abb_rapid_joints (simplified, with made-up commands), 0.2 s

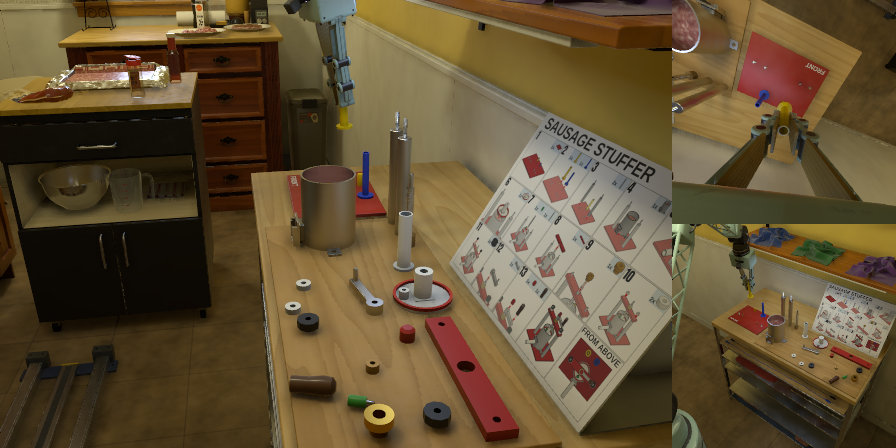R joints -23 38 86 -3 44 10, 879 348 1094, 19 4 -98, -25 97 -1, 17. Torso joints 147. Base. Camera 655 -947 1378, 14 90 -41, 99 -16 -1
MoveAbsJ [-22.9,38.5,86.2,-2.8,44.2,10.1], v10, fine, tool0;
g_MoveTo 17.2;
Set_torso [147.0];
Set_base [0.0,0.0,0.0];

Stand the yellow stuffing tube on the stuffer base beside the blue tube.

MoveAbsJ [-22.3,43.2,82.9,-1.7,43.5,8.3], v300, fine, tool0;
g_MoveTo 13.6;
Set_base [0.0,-0.1,0.0];
